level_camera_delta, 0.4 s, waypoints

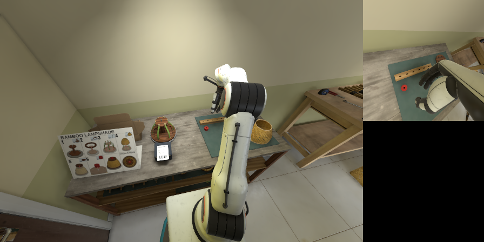R 251 587 702, -22 93 -31, 63 38 68, 37, tips 22 37 177, 33 95 178, 9 95 178, -14 57 94, -30 55 85. Base. Camera 823, 0 71 71, 100 0 0

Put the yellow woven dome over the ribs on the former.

R617500501521470509493t500504499i500497499m500498499r500500499l500500500 B500500500
